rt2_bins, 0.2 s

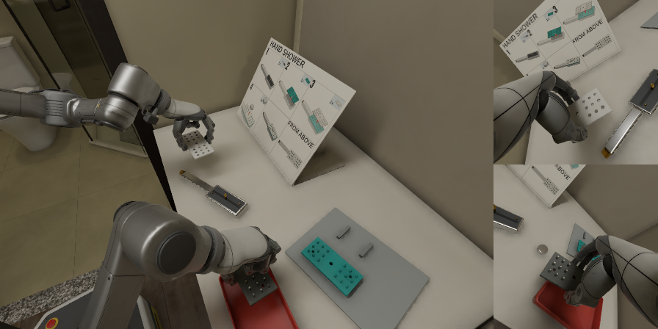R 607 -299 79, 0 -10 -99, 100 -4 0, 53, tips 13 16 134, 26 85 135, 7 85 135, -11 46 60. L 669 81 106, -1 -1 -100, -100 0 1, 53, tips 13 -14 134, 25 -83 136, 7 -84 135, -11 -47 60. Base. Camera 521 -482 565, 34 62 -71, 85 -52 -5

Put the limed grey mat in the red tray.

0 121 100 129 125 128 116 161 128 128 128 128 128 128 128 128 128 128 128 128 128 128 128 128 128 128 162 128 128 128 128 128 128 128 128 128 128 128 128 128 128 128
